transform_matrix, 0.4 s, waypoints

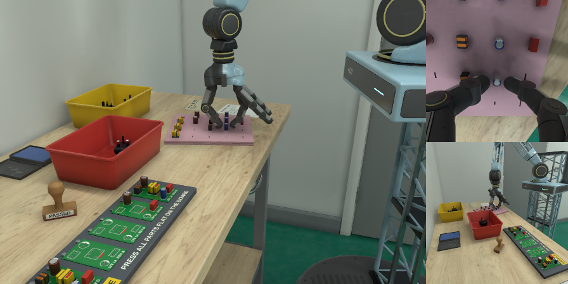R 496 -126 41, -5 0 -100, -100 1 5, 19, tips 0 -22 176, 30 125 157, 0 20 178, -30 122 159. Camera 507 962 431, 2 -92 -39, -100 -2 0
matrix: -0.015 -0.999 -0.051 0.496 -1.000 0.015 0.000 -0.126 0.001 0.051 -0.999 0.041; gripper: 0.019; thumb: 0.000 -0.022 0.176; index: 0.030 0.125 0.157; middle: 0.000 0.020 0.178; ring: -0.030 0.122 0.159

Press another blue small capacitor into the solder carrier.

matrix: -0.015 -0.999 -0.051 0.496 -1.000 0.015 0.000 -0.126 0.001 0.051 -0.999 0.040; gripper: 0.000; thumb: 0.000 -0.015 0.176; index: 0.030 0.124 0.157; middle: 0.000 0.013 0.178; ring: -0.030 0.125 0.157
